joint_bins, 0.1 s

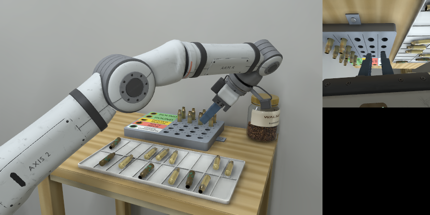R joints -4 50 42 34 107 56, 682 161 82, -36 51 -78, -76 -65 -7, 19. Torso joints 404. Camera 208 -501 355, 43 86 -29, 89 -45 0

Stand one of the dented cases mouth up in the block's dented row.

126 124 134 120 128 116 45 128
